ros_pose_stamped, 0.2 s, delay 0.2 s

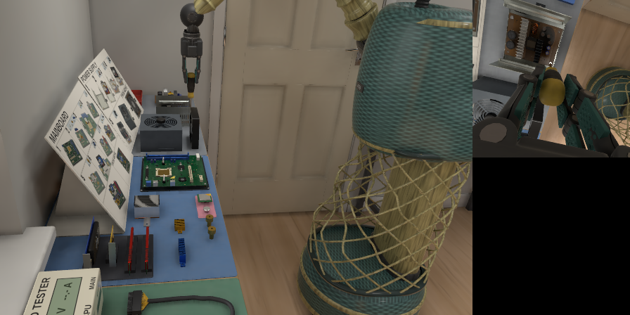R 802 -212 199, -1 -1 -100, -100 -6 1, 28. Base. Camera 808 1332 638, -12 -88 -45, -99 10 7
pose: {position: {x: 0.8022, y: -0.2117, z: 0.1994}, orientation: {x: 0.727, y: -0.686, z: 0.002, w: 0.008}}
gripper: {position: 0.0285}
base: {forward: 0.0000, left: 0.0000, turn_left: 0.000}

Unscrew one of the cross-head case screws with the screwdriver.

pose: {position: {x: 0.8047, y: -0.2095, z: 0.1971}, orientation: {x: 0.957, y: -0.291, z: -0.002, w: 0.003}}
gripper: {position: 0.0000}
base: {forward: 0.0001, left: 0.0000, turn_left: 0.000}
